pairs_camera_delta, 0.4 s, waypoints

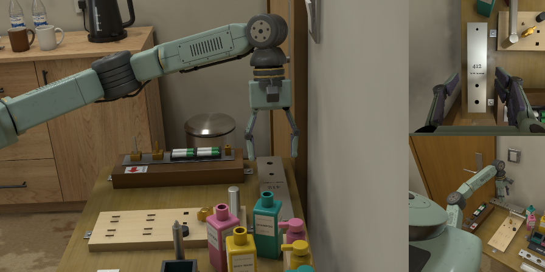R 141 31 1131, 7 98 18, -100 6 6, 74. Base. Camera 610, -8 -91 -41

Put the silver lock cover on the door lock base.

position x=+5 y=+71 z=+20
